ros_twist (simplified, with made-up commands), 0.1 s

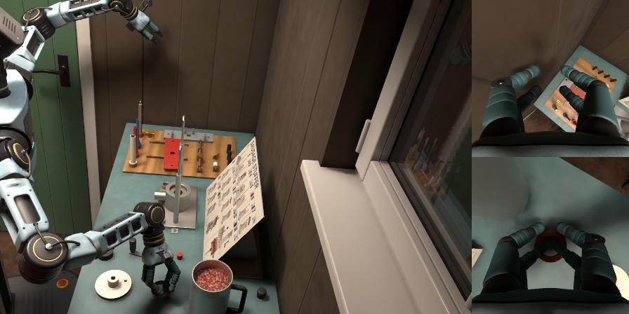R 440 -444 830, 11 -49 -87, -97 -22 0, 16, tips 19 -16 131, 19 16 131, -19 13 130, -19 -13 130. L 579 463 1227, 67 24 -71, 34 -94 0, 30, tips 19 23 131, 19 -23 131, -19 -23 131, -19 23 131. Base. Camera 236 -1233 1870, 34 75 -57, 93 -33 13

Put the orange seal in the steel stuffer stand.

right_twist: {linear: {x: 0.035, y: 0.175, z: 0.043}, angular: {x: -0.08, y: -0.04, z: 0.26}}
right_gripper: {position: 0.016}
right_thumb: {thumb_x: 0.000, thumb_y: 0.000, thumb_z: 0.000}
right_index: {index_x: 0.000, index_y: 0.000, index_z: 0.000}
right_middle: {middle_x: 0.000, middle_y: 0.011, middle_z: 0.001}
right_ring: {ring_x: 0.000, ring_y: 0.000, ring_z: 0.000}
left_twist: {linear: {x: 0.000, y: 0.000, z: 0.000}, angular: {x: 0.00, y: 0.00, z: 0.00}}
left_gripper: {position: 0.030}
left_thumb: {thumb_x: 0.000, thumb_y: 0.000, thumb_z: 0.000}
left_index: {index_x: 0.000, index_y: 0.000, index_z: 0.000}
left_middle: {middle_x: 0.000, middle_y: 0.000, middle_z: 0.000}
left_ring: {ring_x: 0.000, ring_y: 0.000, ring_z: 0.000}
cmd_vel: {linear: {x: 0.000, y: 0.000}, angular: {z: 0.00}}
